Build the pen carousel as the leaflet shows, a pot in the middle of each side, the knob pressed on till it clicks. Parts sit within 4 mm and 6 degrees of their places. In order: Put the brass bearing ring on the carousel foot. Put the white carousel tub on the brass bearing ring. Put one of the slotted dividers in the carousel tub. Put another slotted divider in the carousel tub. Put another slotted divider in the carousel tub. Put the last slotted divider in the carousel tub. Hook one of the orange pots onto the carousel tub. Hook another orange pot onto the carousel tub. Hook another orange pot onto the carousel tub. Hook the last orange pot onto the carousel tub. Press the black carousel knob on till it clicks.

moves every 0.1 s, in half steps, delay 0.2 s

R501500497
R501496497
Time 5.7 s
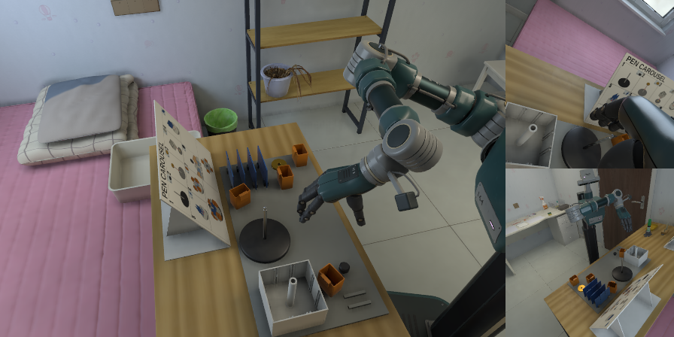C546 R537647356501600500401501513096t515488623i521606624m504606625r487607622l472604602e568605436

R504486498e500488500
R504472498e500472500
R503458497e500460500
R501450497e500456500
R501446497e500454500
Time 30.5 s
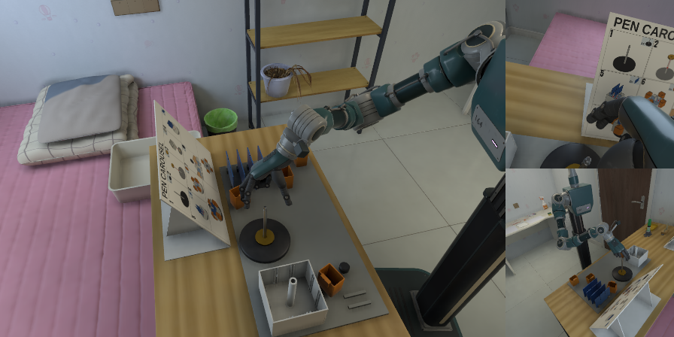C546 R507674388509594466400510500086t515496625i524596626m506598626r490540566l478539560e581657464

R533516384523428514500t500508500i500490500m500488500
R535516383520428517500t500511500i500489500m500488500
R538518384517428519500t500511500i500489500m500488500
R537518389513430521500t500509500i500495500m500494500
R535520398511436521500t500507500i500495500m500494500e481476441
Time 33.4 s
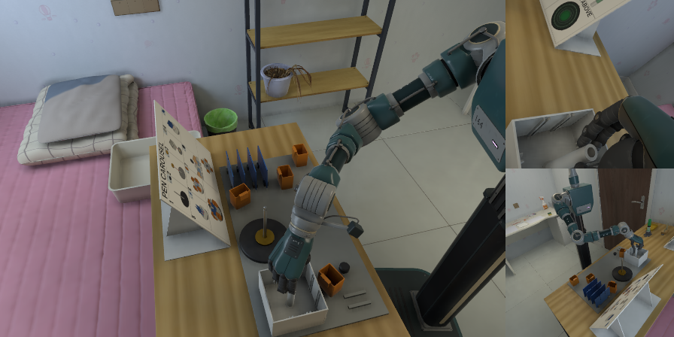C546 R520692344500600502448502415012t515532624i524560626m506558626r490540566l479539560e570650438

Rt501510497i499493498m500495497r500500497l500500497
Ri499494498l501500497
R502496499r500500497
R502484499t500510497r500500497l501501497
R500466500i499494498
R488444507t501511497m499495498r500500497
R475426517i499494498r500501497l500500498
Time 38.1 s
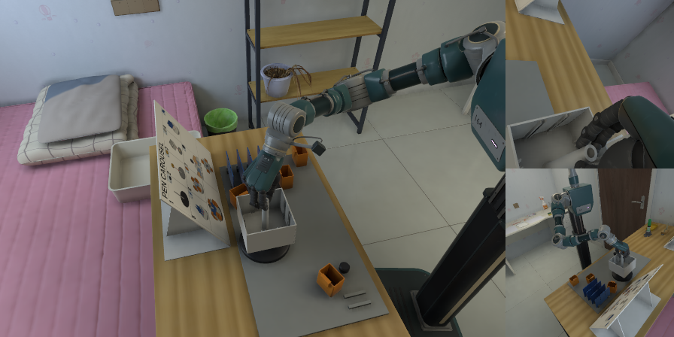C546 R505679392500600501441501419009t515533624i524558625m506557625r490542556l478542550e573645470

R502522499
R504508498
hold
hold
R502498499t501511497i498494498m500495498
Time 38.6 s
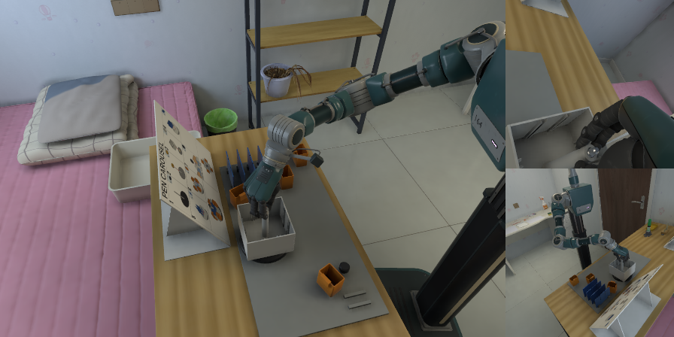C546 R505687392500600501441501419010t515533624i524559626m507557626r490542556l478542550e576649470

Rt500504499i499498499m500498499
Rt500499500i500501500m500501500
Rt500499500m500501500
Rt500498500i500502500m500502500
R503494497t500498500i500502500m500502500
R503480497t500494500i500506500m500507500r500499502l500499501
R502462499t500494500i500508500m500510499r501497503l501497503
R499438507502502499500i500506500m500508500r500499506l500499504
R492428521502506499500m500504500r500499504l501499503
R477454553500516500500i499501500r500500503l501500506
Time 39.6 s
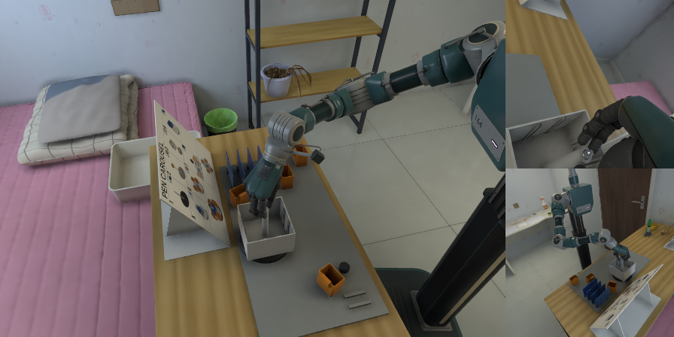C546 R505682392500600501441501419023t515527624i524565626m507565626r490541557l478540552e575647470

R463496587500526500500r500501504
R456520606500530500500r500501504
R456524606500532500500l500500502e522494541
R457526603500532500500r500500502e519492535
R457526603500530500500r500499501
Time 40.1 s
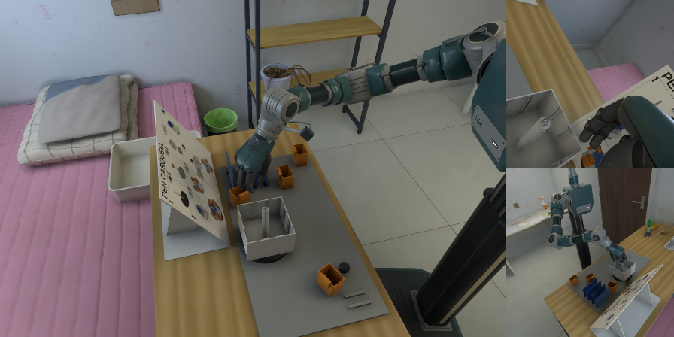C546 R498675409501600501429502430029t515525624i523569626m507569626r490541564l479539559e576643478

R457526603501530502500
R455526604501532502500
R455524604501532502500
R457524603501530502500
R460524600501528502500
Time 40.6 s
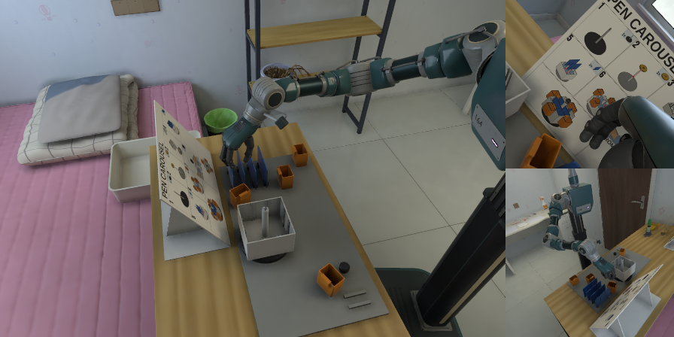C546 R486682437501600501412501453029t515525624i523569626m507569626r490540566l479539560e580642485

R463528587500526500500
R478532555500518500500
R492534521
R501522502
R503506497
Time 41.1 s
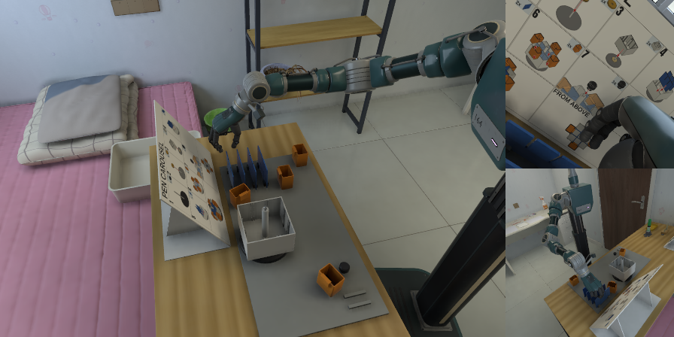C546 R476690461501600500403501476029t515525624i523569626m507569626r490540566l479539560e579641485

hold
hold
R503502497t500503500i500496500m500497500
R503506497501502502500t500505500i500494500m500494500
R503508497i500494500
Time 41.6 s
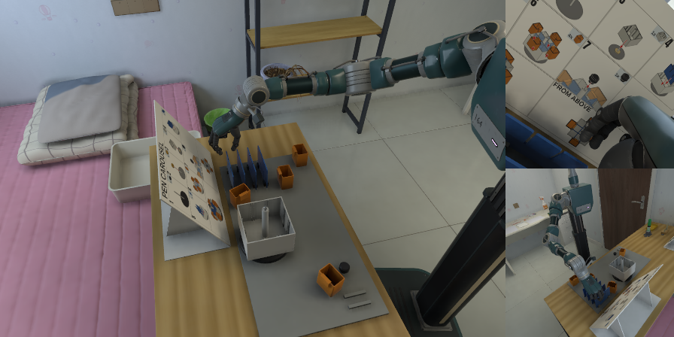C546 R476693462501600501403501476029t515525624i523569626m507569626r490540566l479539560e580642484

R503508497t500505500i500494500m500494500
R504514498t500504500i500494500m500494500
R504522498t500504500i500494500m500494500
R503522497t500504500i500493500m500494500
R503516497t500504500i500493500m500494500
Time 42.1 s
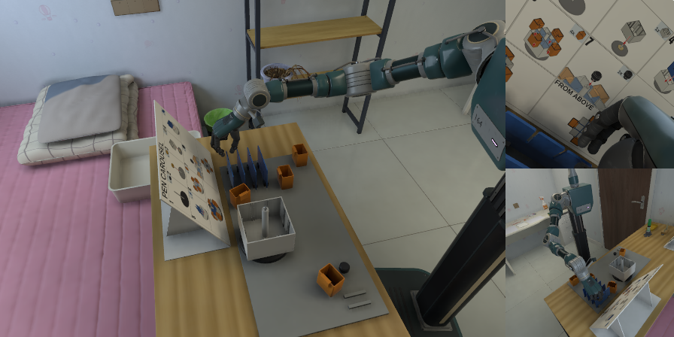C546 R476696462500600501403501477014t515531624i523560626m507561626r490540566l479539560e580643484

R502508499t500504500i500494499m500494499
Rt500505500m500495499
Rt500505500
Rt501506498i499496499m499498499l500500499
Rt501512496i498493498m499495497r500500497l500500497
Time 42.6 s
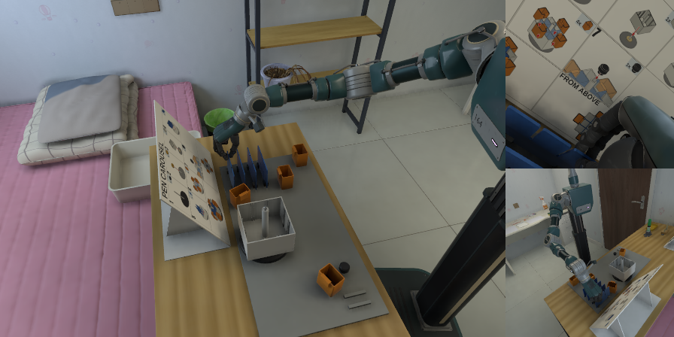C546 R476700462500600501403501477001t515536625i524552626m507552625r490540566l479539560e580644483

Rt502516493i497490496m499492495l501500497
Rr500500497
R504496498t502517493i498490496m499491496r500500497l501501498
R503484497t502517494m499492497l501500498
R503468497r500500497l500500498
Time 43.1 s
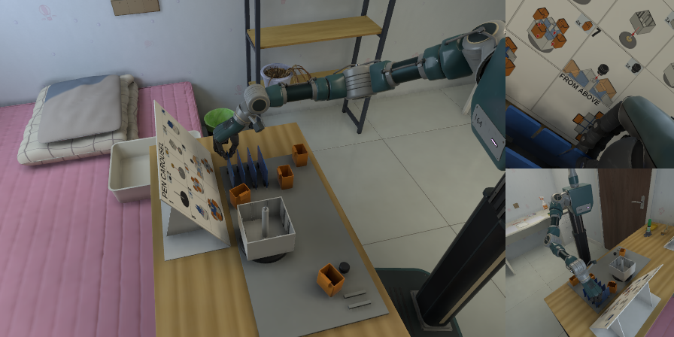C546 R476700462500600501403501477000t515538624i523551625m506551624r490540563l479539557e580644483

R501454497r500500497l500500498
R502446495
R500426480r500501497l500501498e488474512
R498410460
R495416426500502500500
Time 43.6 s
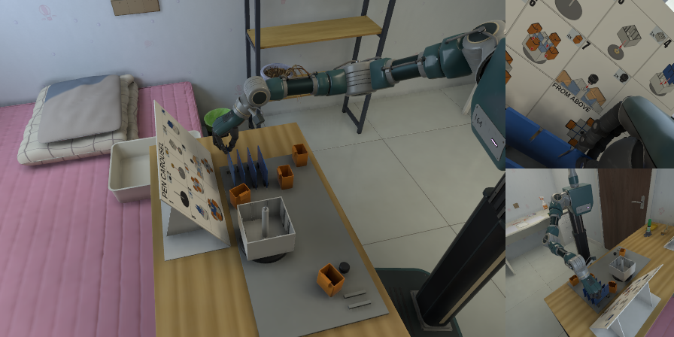C546 R476692461500600501403500477000t515537624i524550625m506551625r490540559l479540554e580642485

R490436395498502501500r500501499l500501499
R492450379498502501500
R501456376498502501500
R522464378498502501500r499501499l500501499
R544472384497502503500
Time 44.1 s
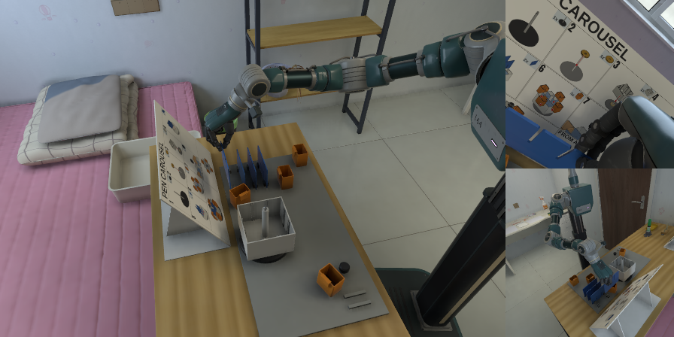C546 R473672438500600500402500479000t515537624i524550625m506551625r490541557l478541552e571637476

R568482393497502503500e502520480
R584492401e510524487
R592500409498502501500e513528486
R587504419498502501500
R561518448
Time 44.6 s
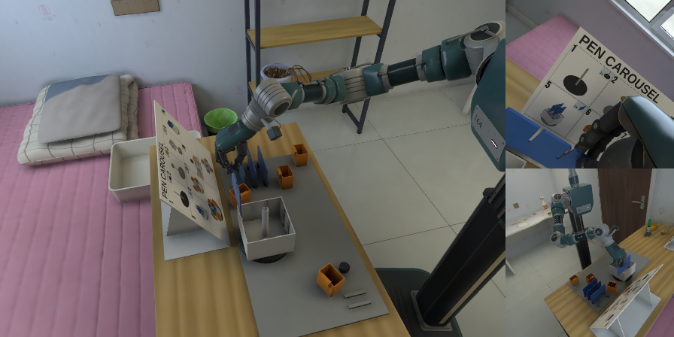C546 R488667409497600499402497480000t515537624i524550625m506551625r490542556l478542551e572643470

R528532475
R508524492
hold
hold
hold
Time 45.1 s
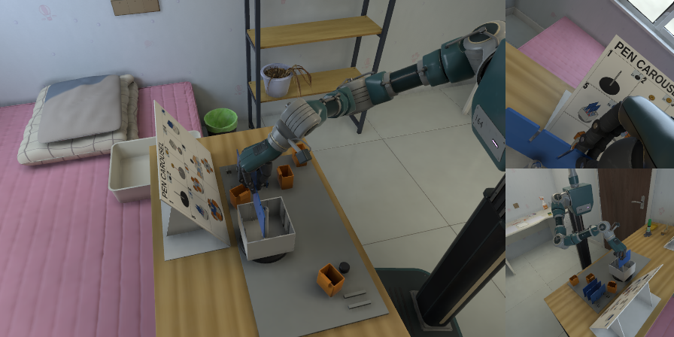C546 R498671400497600498402496481000t515537624i524550625m506551625r490542556l478542551e574647469

R498492496506500499500
R496488495512498502500
R498490494509498501500
R502498499
R502506499
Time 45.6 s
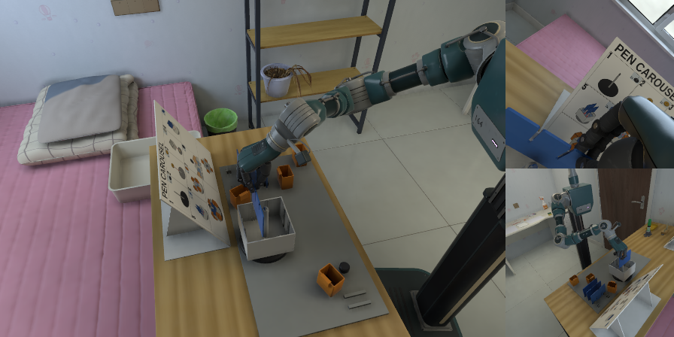C546 R497670400496600503402497480000t515537624i524550625m506551625r490542556l478542551e573646467

R502512499
R502516499
R502516499498500501500
R503516501496500500500
R503514501493500499500
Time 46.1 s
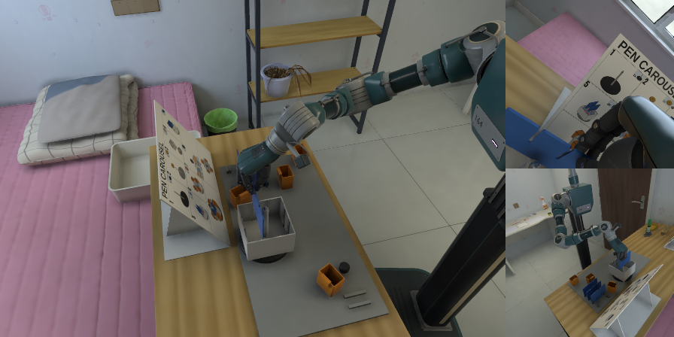C546 R497673400497600504402497480000t515537624i524550625m506551625r490542556l478542551e573646467

R503508501
hold
hold
R501498497
R501500497
R501514497
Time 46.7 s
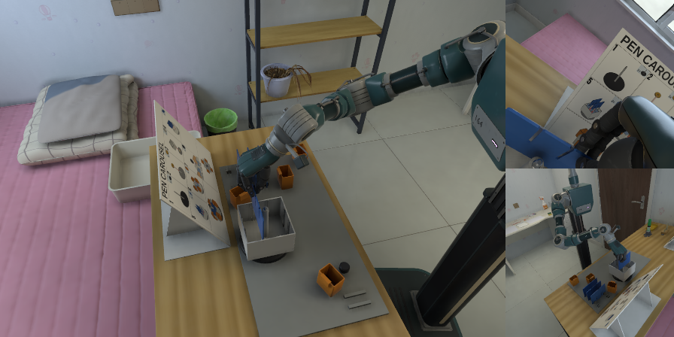C546 R497675400497600500402497480000t515537624i524550625m506551625r490542556l478542551e575648468

R504532498
R504544498
R502550499
R502552499500498500500
R502552499
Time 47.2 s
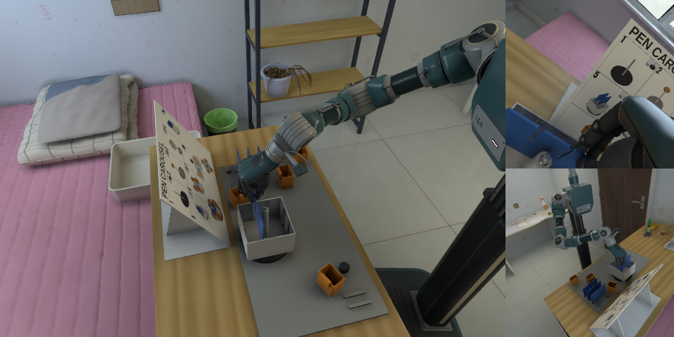C546 R497682400497600500402497480000t515537624i524550625m506551625r490542556l478542551e576650468

R501542497
R503530497
R503512497
Re497496503
R502500499
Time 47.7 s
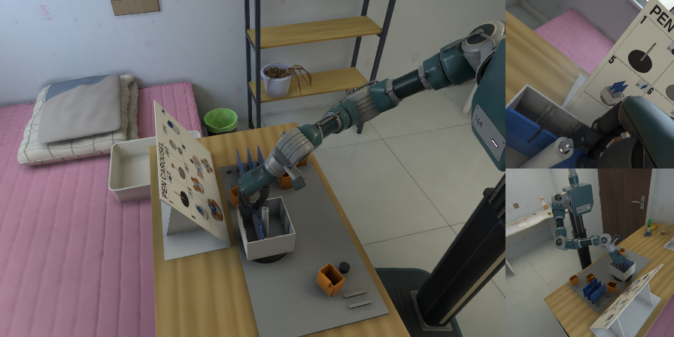C546 R497693400497600500402498479000t515537624i524550625m506551625r490542556l478542551e580654467

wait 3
Rt500509497i498495498m500496498
R502498499t500499500i500499500m500499500
Ri500501500m500501500
R501496497t500499500i500502500m500502500
R503478497t500499500i500503500m500503500
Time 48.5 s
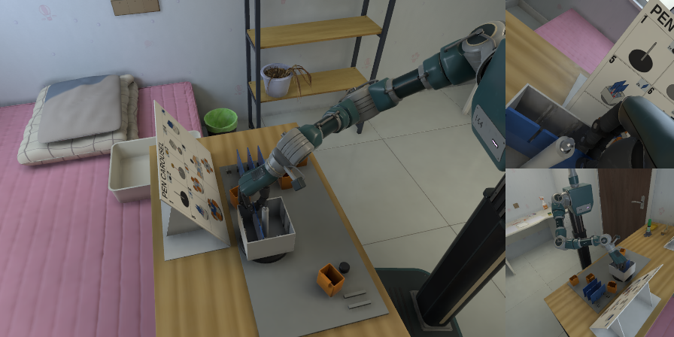C546 R498693400497600500402498479000t515537624i524551626m506551625r490542556l478542551e579654467

R502460504t500498500i500504500m500503500
R499458539t500492500i500511500m500510500r500500503l501498502
R496470578t500491500i500512500m500512500r500499504l500499503
R495486606501498497500t500495500r500498508l501498505
R494500620l500499503
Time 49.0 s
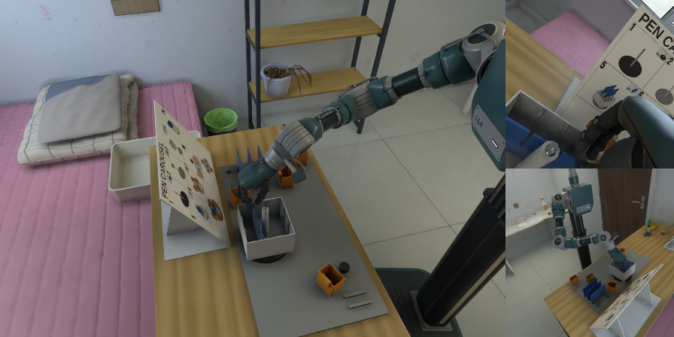C546 R497687404497600500402497479008t515533625i524556626m506556625r490542556l478542551e579652470

R495506626501498497500l501498504
R493504627r500500502e534470570
R492504625502498499500r500500502l501499503e532468565
R492504625e531470557
R495506622502500499500
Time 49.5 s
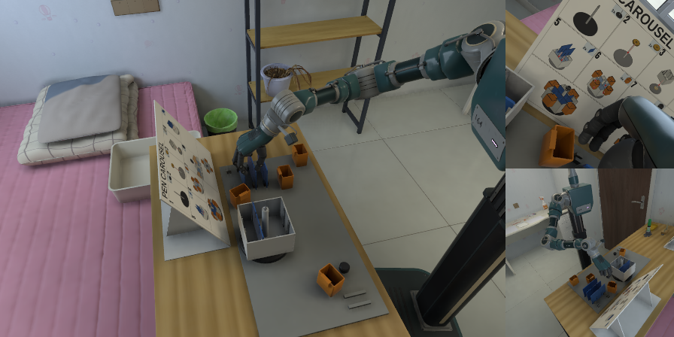C546 R495687435500600500402500478023t515528625i524565626m506566626r490540564l479539557e587646489

R495508611501500497500
R496522573
R499532533
R502524506
R501506497503500501500
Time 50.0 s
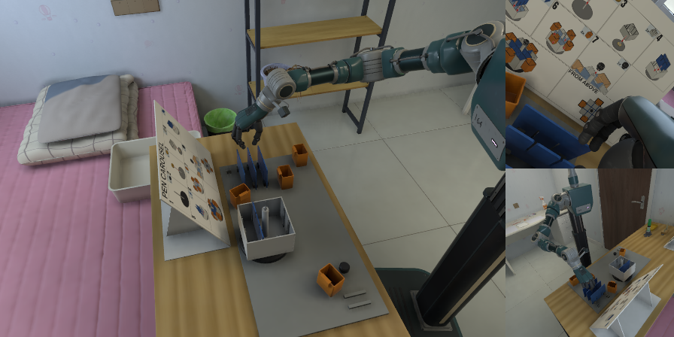C546 R493690465501600501403501477023t515528625i524565626m506566626r490540566l479539559e594640500

R503498497
hold
R502500499500500500500t500504500i500496500m500497500
R502508499t500506500i500494500m500494500
R504516498497500499500i500494500
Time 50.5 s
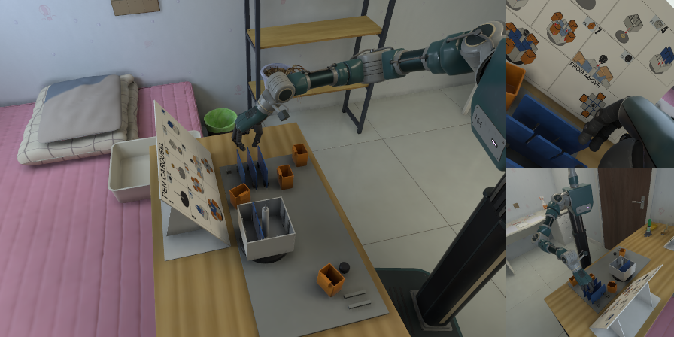C546 R493693466501600502403501477023t515528625i524565626m506566626r490540566l479539559e595641500

R504524498t500505500i500494500m500494500
R504524498t500505500i500494500m500494500
R504522498t500505500i500494500m500494500
R501516497t500505500i500493500m500494500
R501508497t500505500m500495500
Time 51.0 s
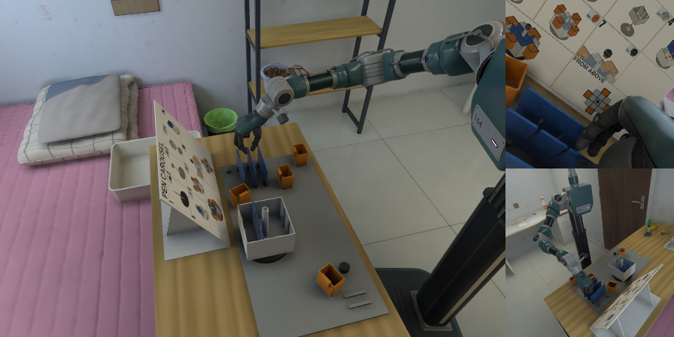C546 R494698466502600500403502477008t515535625i524557626m506558626r490540566l479539559e595642499

Rt500503499i499497499m500498499
Rt501510496i498495497m500497497r500500498l500501499
Rt502517493i497493496m500494496r500500497l501500498
Rt502518493i498491496m500493496l501500497
R501496497r500500497l501501497
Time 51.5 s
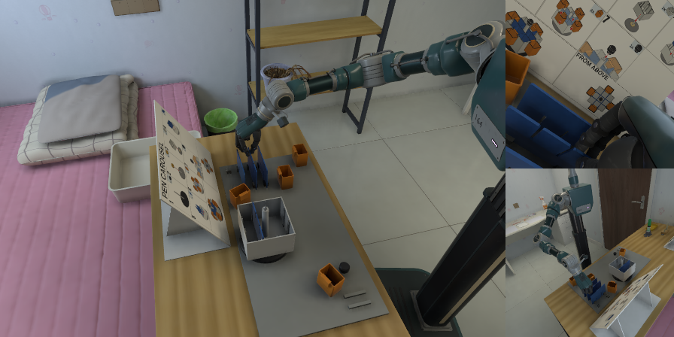C546 R494700466502600500403502477000t515538625i524552626m506553625r490540566l479539559e595643498

R501486497r500500497l501500497
R501472497l500500498
R504460498r500500497l500500498
R503452497
R503432497r500501497l500501498
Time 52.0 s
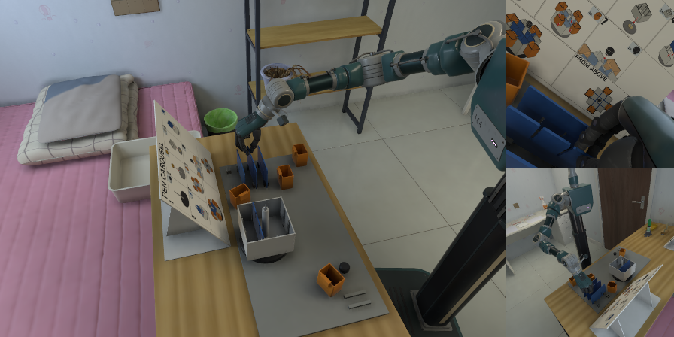C546 R493697466501600500403501477000t515540624i525552625m507553625r490540561l479539554e595642499

R505414491
R525408472
R547418447r500501498l500501499
R565436427
R572456415498500501500e511494511
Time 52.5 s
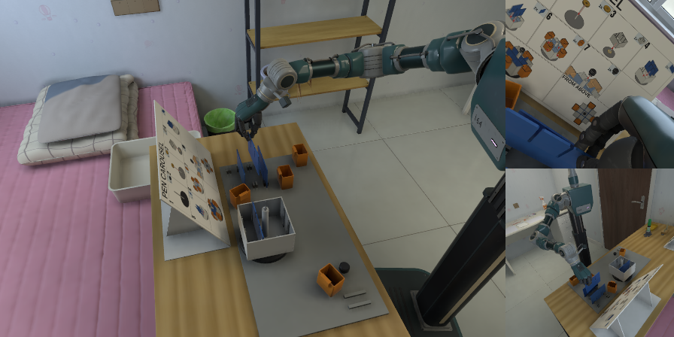C546 R495679464501600500403501477000t515540624i525552625m507553625r490541558l479540552e594637502

R570472405
R558480397498502501500t503517494r500502499l500501499
R539486388498502501500
R520490383498500501500
R497494382498500501500
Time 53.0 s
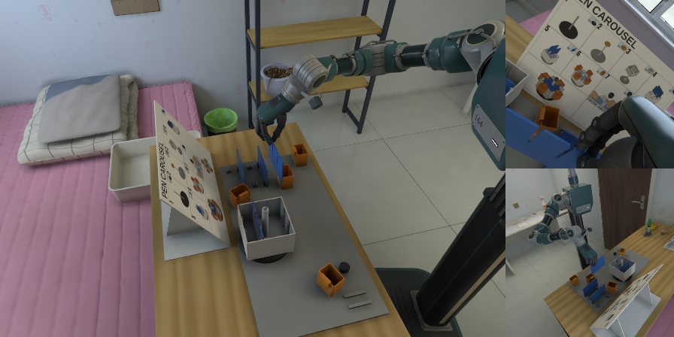C546 R512668442500600500402500478000t515540624i525552625m507553625r490542556l478541551e595637503

R483498383498502501500
R476500388499502503500
R479506398
R488518436498500501500
R495528474498500501500
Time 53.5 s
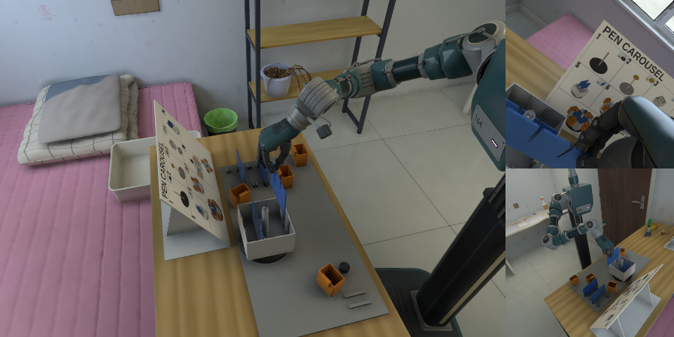C546 R510667411498600499402498479000t515540624i525552625m507553625r490543556l478542551e580644483

R500522496
hold
hold
hold
hold
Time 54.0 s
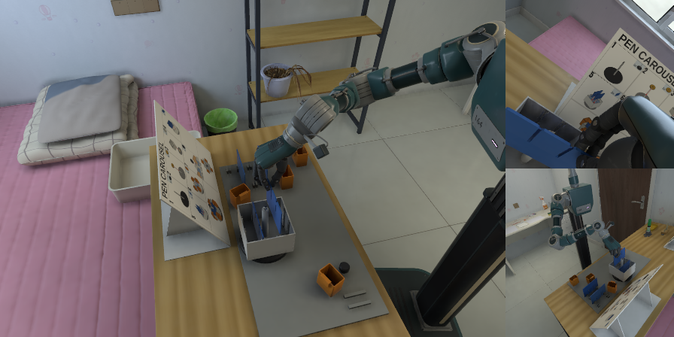C546 R508671403498600498402497479000t515540624i525552625m507553625r490543556l478542551e578647476

R503494497505504502500
R502488495512508502500e484488487
Re485488491
R501498497504502500500
R504506498
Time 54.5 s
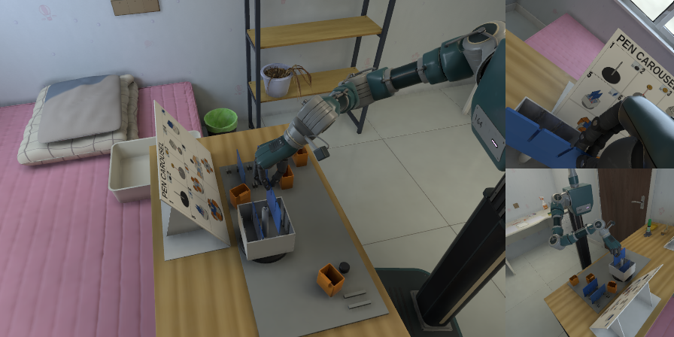C546 R508670403497600502402497482000t515540624i525552625m507553625r490543556l478542551e576646474

R504510498
R502514499498500501500
R500516500496500500500
R501516502495500498500
R503514503495500498500
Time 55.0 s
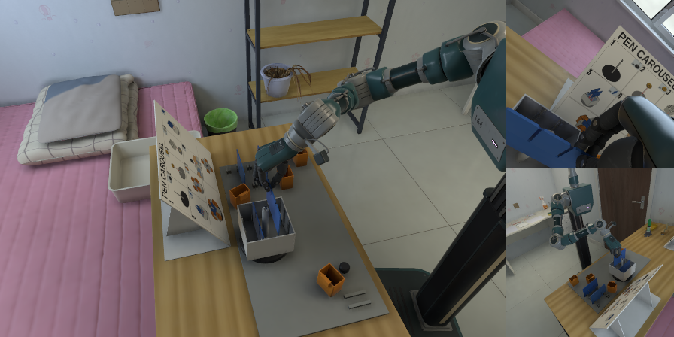C546 R508672402497600503402497483000t515540624i525552625m507553625r490543556l478542551e576646474

R503508501496500500500
hold
hold
hold
R502514499
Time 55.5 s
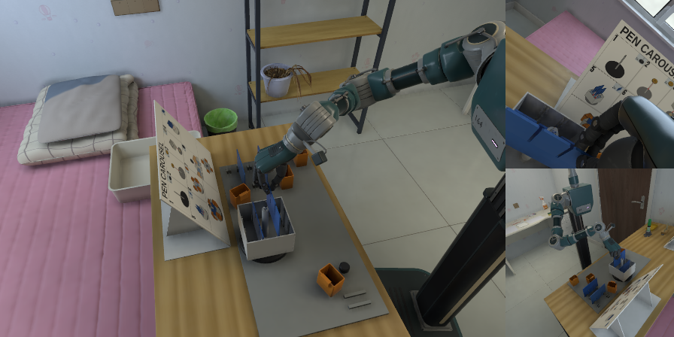C546 R508675403498600499402498483000t515540624i525552625m507553625r490543556l478542551e578648476

R502530499
R502546499
R503550497t504517493
R503554497
R502552499502500499500
